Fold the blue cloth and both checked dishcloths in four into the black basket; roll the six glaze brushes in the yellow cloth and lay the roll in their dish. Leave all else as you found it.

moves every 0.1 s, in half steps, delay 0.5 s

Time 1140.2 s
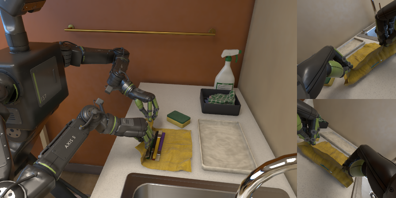C527 R494624409538590522591460510000t513540625i517551625m504549625r487547621l472549609e422606326 L499625444532590471414541530000t514456624i526454624m504449626r487453622l472451609e457590543

R508498498498502506500 L506496498502500504500
R508498500500502506500 L508496498502500504500
R506496500 L508498500502500504500
R502496500500500502500
hold
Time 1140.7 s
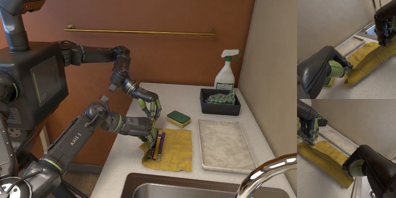C527 R497624408534592521593464508000t513540625i517551625m504549625r487547621l472549609e424604328 L502625444528592472412537531000t514456624i526454624m504449626r487453622l472451609e458587542

L498496500
R498498500
R500498500
R504498498500500502500 L502498500500500502500
R508498498500500504500 L506500498500500504500
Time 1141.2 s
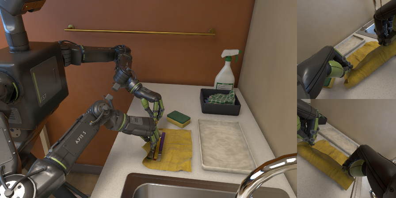C527 R499624408530593520594468508000t513540625i517551625m504549625r487547621l472549609e427603329 L504625443525593473411533531000t514456624i526454624m504449626r487453622l472451609e459586541

R510498498500502504500 L510500498502500506500
R510498498500502504500 L510498498502500506500
R510498498500500504500 L508498498
R510500498498500504500 L508500498502500504500
R508500498498500504500 L508500498502500504500
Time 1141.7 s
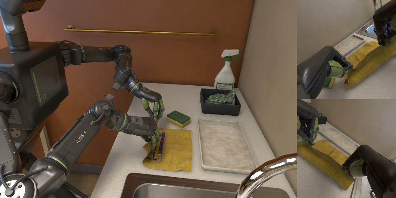C527 R500624408530593520595468508000t513540625i517551625m504549625r487547621l472549609e427603329 L504625443525593473411533532000t514456624i526454624m504449626r487453622l472451609e459585541

R508500498500500504500 L508500500502500504500
R510500498500500504500 L508500500502500504500
R508500500500500504500 L506500498502500504500
R508500500500502504500 L508500498500500504500
R508500498500502504500 L508500498500500504500
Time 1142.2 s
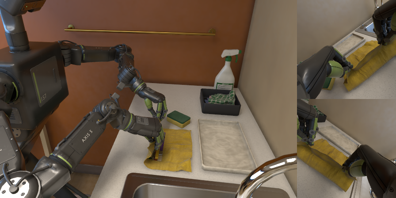C527 R503624408526595520596472507000t513540625i517551625m504549625r487547621l472549609e429602330 L507625443520595474409528532000t514456624i526454624m504449626r487453622l472451609e461584539

R508500498500500504500 L508500500502500506500
R508502498498500504500 L506502500502500506500
R506504500498500506500 L506504498502500504500
R506504500500500506500 L506504498502500504500
R506504498500500506500 L506504500502500506500
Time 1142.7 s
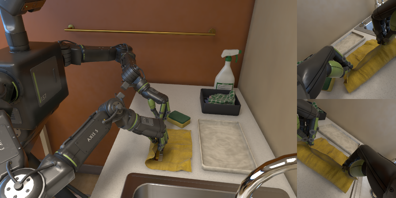C527 R506625407522596519597476507000t513540625i517551625m504549625r487547621l472549609e431602332 L509626442516596476408524532000t514456624i526454624m504449626r487453622l472451609e462583537

R506506498500500506500 L508506500502500506500
R506506500500500506500 L506506498502500504500e506492492
R508506498500500506500 L506506500502500504500
R506506498498500504500 L506506500502500506500
R504506500498500504500 L506506498502500506500
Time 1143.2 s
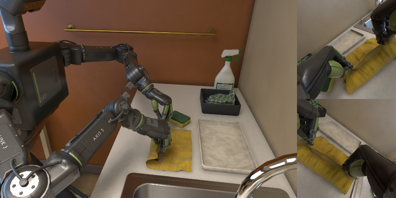C527 R508626407517597519598481507000t513540625i517551625m504549625r487547621l472549609e433601333 L512628442511597477407519533000t514456624i526454624m504449626r487453622l472451609e463582536

R504508500500500506500 L504506498502500504500
R504508498500500506500 L504508500502500504500
R504508498500500506500 L504508500502500506500
R504508500500500506500e510492506 L504508500502500506500
R504508500500500506500 L504506500502500506500
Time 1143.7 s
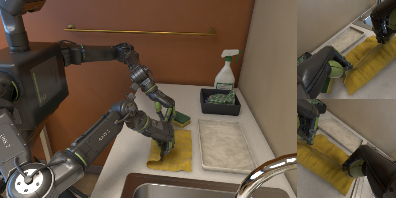C527 R510628406512598518599487507000t513540625i517551625m504549625r487547621l472549609e435601335 L514630442506598479406513533000t514456624i526454624m504449626r487453622l472451609e464581534

R504506500500500506500 L504508500502500506500
R504506500498500508500 L504508498504500506500t504478490
R502506500498500506500 L502508500504500506500
R500504500500500504500 L500502500
hold
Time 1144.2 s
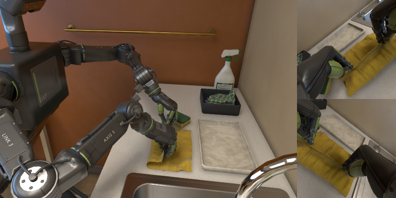C527 R512631406507598518599492507000t513540625i517551625m504549625r487547621l472549609e437600336 L516632442501598481406508533000t514456624i526454624m504449626r487453622l472451609e466581532

hold
R498502500500500502500 L500502500500500504500
R500506500500500506500 L502506500502500506500
R502508500500500508500 L500508500502500508500
R502506500498500508500 L500506500502500508500
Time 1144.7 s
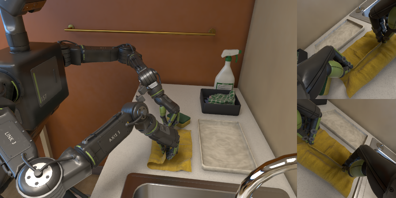C527 R513634406500598517600498508000t513540625i517551625m504549625r487547621l472549609e438599338 L517635441496598483406501534000t514456624i526454624m504449626r487453622l472451609e467581529

R502506500498500508500 L502506500502500506500
R502506500500500508500 L502506500504500506500
R500506500500500508500 L500508500504500508500
R500506500500500506500 L500506500502500506500
L500502500
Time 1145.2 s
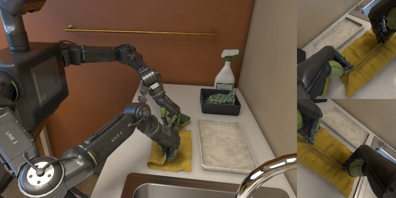C527 R513635406497598518600502507000t513540625i517551625m504550626r487547621l472549609e439600339 L517636441492598484406497533000t514456624i526454624m504449626r487453622l472451609e467581528

L498498500500500502500
hold
L498498500
hold
hold
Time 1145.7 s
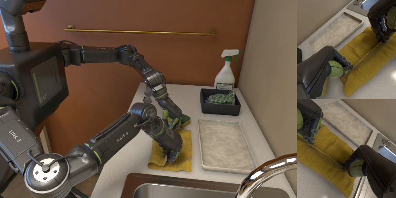C527 R514637406489598517599510507000t513540625i517551625m504550626r487547621l472549609e441599341 L518639441485598486406490533000t514456624i526454624m504449626r487453622l472451609e468582525

hold
R498500498 L500498500
hold
L498498500
hold
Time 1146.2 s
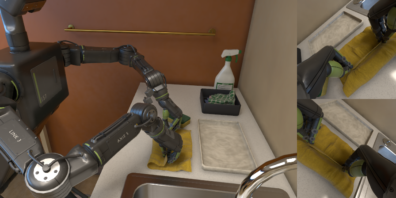C527 R514637406489598517599510507000t513540625i517551625m504550626r487547621l472549609e441599341 L518639441484598486406489533000t514456624i526454624m504449626r487453622l472451609e468582525

hold
R504498500500498498500t505526489i502485494 L502500500500500496500i494509496
R508498500500498494500t504520492i502489495m501497497r500502501l500502500 L506500500500500492500t503485493i495506497m501505496r500498500l500498500
R510498500500500492500t503500498i502504500m500510500r500514501l499512501 L506500500498500490500t502505499i497494500m500491499r500490500l498488501
R510498500500500490500t502498499i502504500m500505499r500508500l501506500 L508500500496500490500t503505501i499492501m500497499r500492500l501494500
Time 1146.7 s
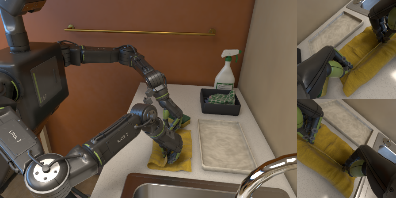C527 R514638406489598517599510507000t513540625i517551625m504550626r487547621l472549609e441599341 L518639441484598486406489533000t514456624i526454624m504449626r487453622l472451609e469582525

R508498500500500490500t501484500i502515500m500516500r501512500l500515500 L510498500496500490500t504519501i500480500m500487499r500484500l499484500
R506496498500500492500t501479500i502520499m500514500r500512500l501515499 L508494500498500492500t504523501i498477499m500486499r501489499l501486499
R506492498500500492500t500485500i501514499r500512500 L506490500498500494500t501516500i499484499m500488500r501492499
R504486500500500492500t500498500i500502500m500502500r500505500l501504500 L504486500496500492500t500503500i499497500m500497500r500495500l501496499
R504484500500500494500t500498500i499502500m500504500r500506500l500505500 L504484500t500502500i500498501m500496500r500491500l500494500e500492502
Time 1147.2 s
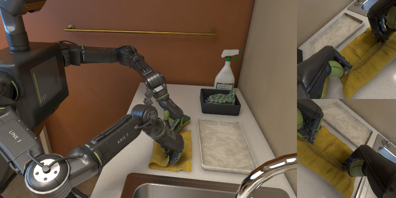C527 R516638406492598517599506508000t514541624i519553626m504553625r487551622l472553610e441600341 L519639441489598486406494533000t512456623i522452625m504445626r487450622l472447610e468582525

R504484500r500505500 L502486500498500496500m500497500e502490498
R504486500500500498500i500503500 L504486498
R502486500 L502486498
R502484500500500498500 L502484498500500498500
R502484500t500497500i500502500m500502500r500502500l500503500 L502484500t500502500i500498500m500497500r500498500l500498500
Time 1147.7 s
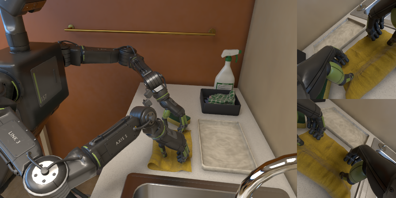C527 R519637405500599517600498508032t515523624i521571625m504569625r487569622l473571609e440600340 L522638441496598483406502534034t515478624i521428625m504430625r488434621l473430609e468583527

R502484500500500498500 L502484500
R504484500l500502500 L502484500l500498500
R504486500 L502486498
R504486500 L504486500
R504486498 L506486500
